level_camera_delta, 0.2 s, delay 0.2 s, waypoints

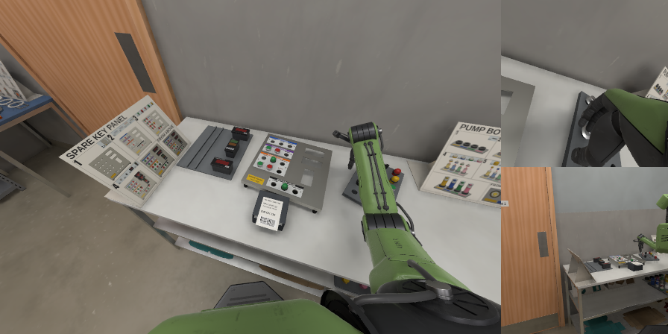R 440 532 469, 6 99 -12, 80 2 60, 35, tips 15 22 125, 24 71 125, 6 72 126, -10 40 66. Base. Camera 642, 0 76 65, 100 0 0

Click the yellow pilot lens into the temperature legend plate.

R600502500505530501501t500501500i500500500m500500500r500500500 B500500500
